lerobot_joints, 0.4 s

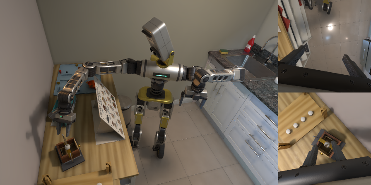R joints 107 61 -107 60 -84 66 5, 584 -511 218, 43 -5 -90, -11 -99 0, 40. L joints 132 45 -101 108 -56 99 -117, 364 174 344, 0 0 -100, 0 100 0, 110. Torso joints 477. Base. Camera 1122 -109 1047, -75 -2 -66, -10 99 8
{"right_j1.pos": 107.1, "right_j2.pos": 60.7, "right_j3.pos": -107.3, "right_j4.pos": 60.0, "right_j5.pos": -83.7, "right_j6.pos": 66.3, "right_j7.pos": 4.7, "right_grip.pos": 37, "left_j1.pos": 131.9, "left_j2.pos": 44.9, "left_j3.pos": -101.4, "left_j4.pos": 108.1, "left_j5.pos": -56.4, "left_j6.pos": 98.8, "left_j7.pos": -117.1, "left_grip.pos": 100, "t1.pos": 476.8, "forward.pos": 0.0, "left.pos": 0.0, "turn_left.pos": 0.0}

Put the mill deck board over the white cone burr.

{"right_j1.pos": 107.0, "right_j2.pos": 60.8, "right_j3.pos": -107.3, "right_j4.pos": 59.8, "right_j5.pos": -83.7, "right_j6.pos": 66.3, "right_j7.pos": 4.6, "right_grip.pos": 37, "left_j1.pos": 132.0, "left_j2.pos": 44.8, "left_j3.pos": -101.3, "left_j4.pos": 108.1, "left_j5.pos": -56.3, "left_j6.pos": 98.7, "left_j7.pos": -117.0, "left_grip.pos": 100, "t1.pos": 476.8, "forward.pos": 0.0, "left.pos": 0.0, "turn_left.pos": -2.0}
